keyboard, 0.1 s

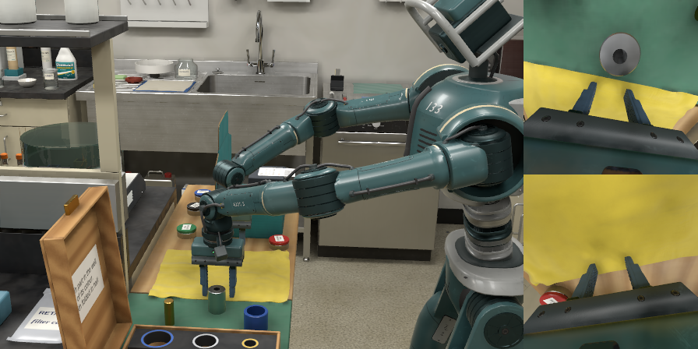R -78 746 1571, -1 100 9, -100 -1 3, 50. L -93 746 1358, 0 100 0, -100 0 10, 50. Base. Camera 760, 0 33 94, 100 -1 0

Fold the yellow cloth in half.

R> x10 L> r1 x10
